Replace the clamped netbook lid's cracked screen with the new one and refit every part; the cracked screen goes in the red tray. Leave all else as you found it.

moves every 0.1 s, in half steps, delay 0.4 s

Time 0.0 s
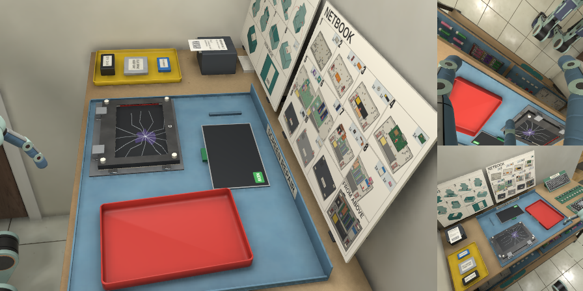C540 R419623364500600500473500596142t500418647i571541647m429541647e349528404

hold
B502498500
B508494500
B516487500
B524481500
B530475500
B535471500
B539468500
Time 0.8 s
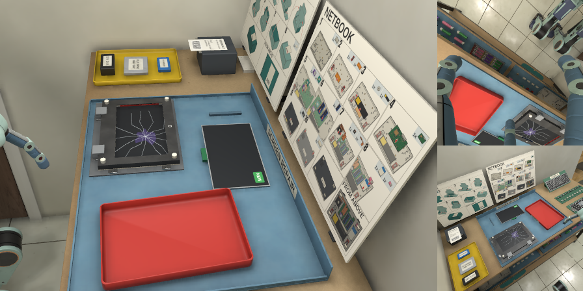C540 R421622363500600500473500596142t500418647i571541647m429541647e351528403

B542466500
B542465501
B542466501
B539468500
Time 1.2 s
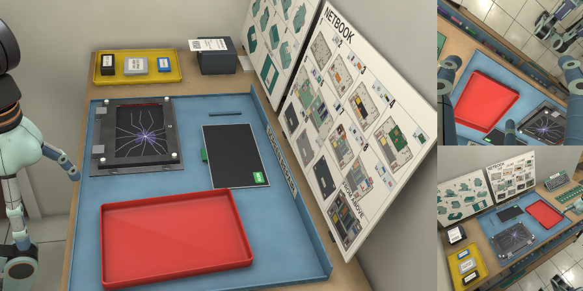C540 R435623357500600500473500596142t500418647i571541647m429541647e365528397

B535471500
B530475500
B524480500
B516486500
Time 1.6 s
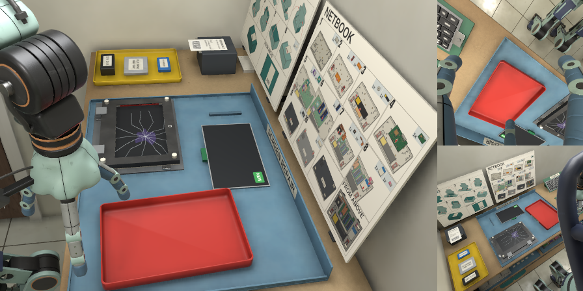C540 R459623347500600500472500596142t500418647i571541647m429541647e387528387

B509493500
hold
hold
hold
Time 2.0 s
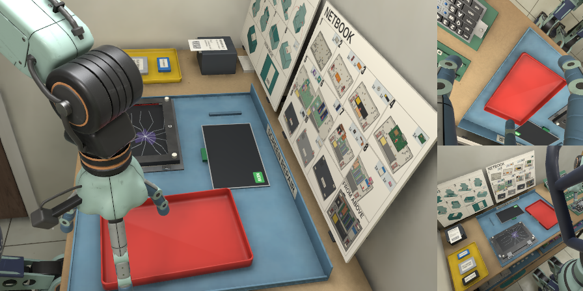C540 R473623341499600500472499596142t500418647i571541647m429541647e403528380

hold
hold
hold
hold
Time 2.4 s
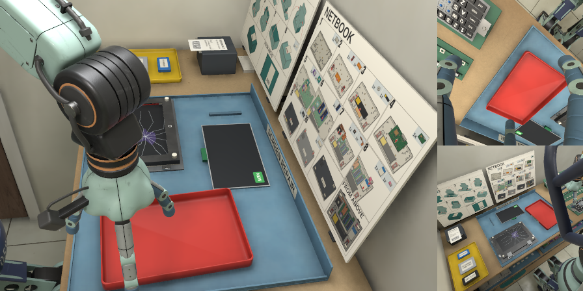C540 R475623340500600500472500596142t500418647i571541647m429541647e406528379

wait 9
R492506521500504500500t500512500i490494500m510494500
R485512547502506499500
R474516576503510496500t500511499i491495499m509495499
R468522600503514496500t500507499i491495499m509495499
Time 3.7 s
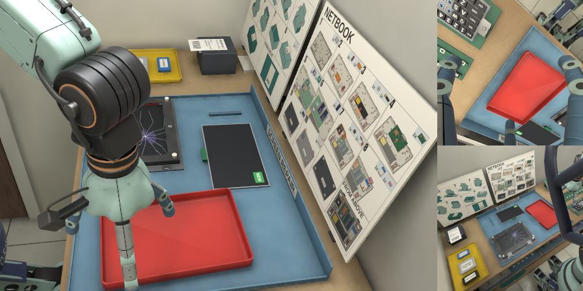C540 R475623340500600500472500596142t500418647i571541647m429541647e406528379

R464524610503516496500t500506500i490495500m510495500
R463526613505516496500t500505500i490494500m510494500
R462526616505516496500t500506500i489494500m511494500
R462526616505516497500t500507500i490494500m510494500
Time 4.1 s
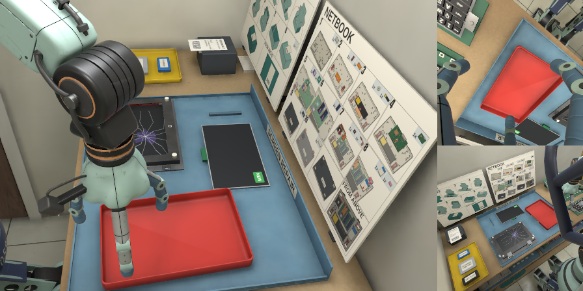C540 R472625349501600501477499597124t500430647i561535647m439535647e401527383

R462526616505516497500t500508500i490494500m510494500
R462528616505516496500t500508500i490494496m510494496
R462528616505516496500t500509500i490494493m510494493
R462526616506516495500t500509500i489494488m511494488
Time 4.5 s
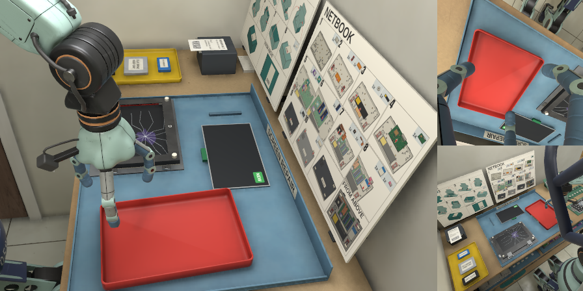C540 R465631374504600502489499599102t500437647i549528647m451528647e389525386

R463526617507516497500t500509499i490494489m510494489
R463528617505516497500t500512493i496498494m504498494
R463528617505516496500t500512490i497498497m503498497
R462528616505516496500t500513488
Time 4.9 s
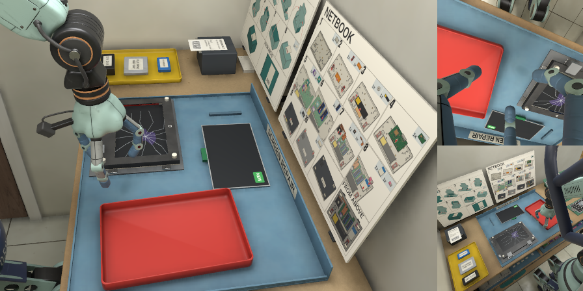C540 R457637398508600503501497600075t500447647i536521643m464521643e383524382

R460528616505516497500t500510495i495497497m506497497
R461528618504514498500t500514497i482489489m518489489
R461528618503514496500t500496503i500500501m500500501
R463528617505516496500t500497498i504503503m495503503
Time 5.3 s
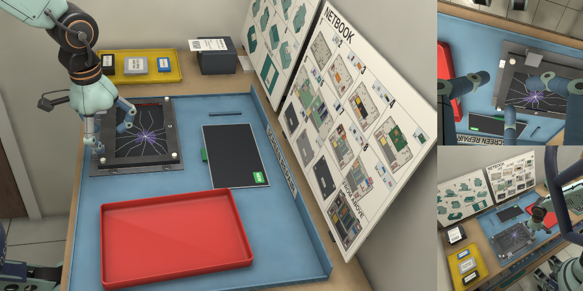C540 R449643423512599504513495599052t500462641i528516633m472516633e389525380

R463528613505516496500
R466530600503514496500
R479538563i502501500
R493540528502504499500
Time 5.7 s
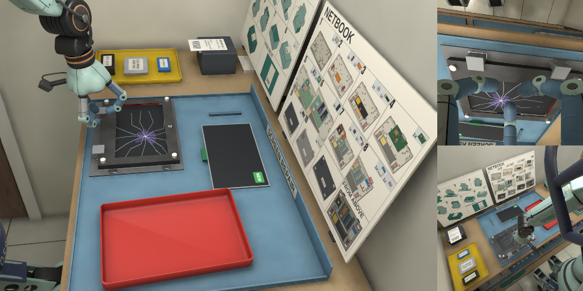C540 R441649448515599503524493597027t500474635i517509627m484509627e400527391

R501526506t500501500
hold
hold
hold
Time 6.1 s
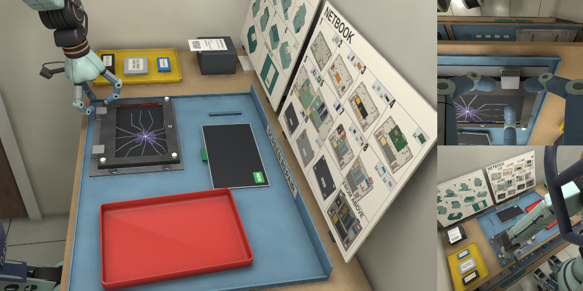C540 R434655468519598502533491594044t500469633i525515633m474515633e405532408

R505502493
R510502489
R507500492
hold
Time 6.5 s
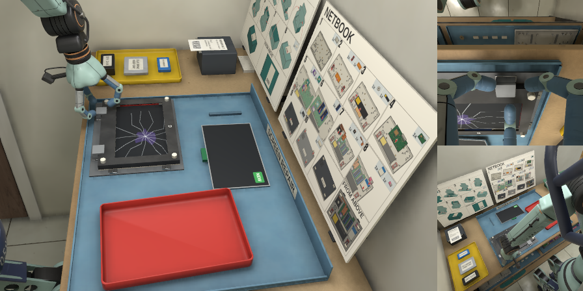C540 R434659469519598503534491594044t500470633i526515632m474515633e406534410

hold
hold
hold
R500510500t500506500i496497500m504497500
